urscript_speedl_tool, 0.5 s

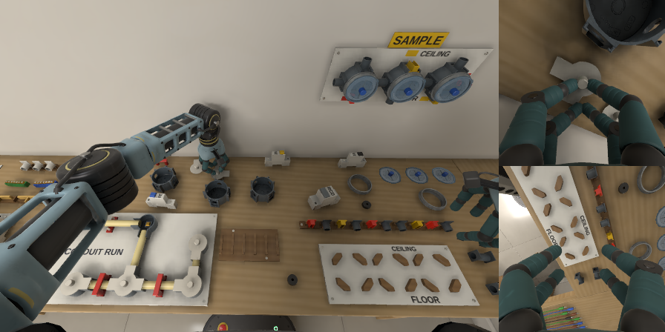R 440 405 170, 0 100 0, 35 0 94, 49, tips 18 -33 131, 19 33 131, -19 33 131, -19 -33 131. L -123 604 465, 0 100 0, -87 0 -49, 9, tips 18 13 131, 19 -12 131, -19 -5 131, -19 6 131. Base. Head 0 52. Camera 1476, 0 79 61, 100 0 0

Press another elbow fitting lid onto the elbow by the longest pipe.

speedl(in_tool([0.000, 0.000, 0.000, 0.00, 0.00, 0.00]), a=5) # right
rq_move(142) # right
set_thumb([0.000, 0.000, 0.000]) # right
set_index([0.000, 0.000, 0.000]) # right
set_middle([0.000, 0.000, 0.000]) # right
set_ring([0.000, 0.000, 0.000]) # right
speedl(in_tool([0.006, 0.012, -0.108, 0.00, 0.00, 0.00]), a=5) # left
rq_move(255) # left
set_thumb([0.000, 0.002, 0.001]) # left
set_index([0.000, -0.004, 0.003]) # left
set_middle([0.000, -0.005, 0.004]) # left
set_ring([0.000, 0.003, 0.002]) # left
set_base([0.000, 0.000, 0.000])
set_head([0.00, 0.00])
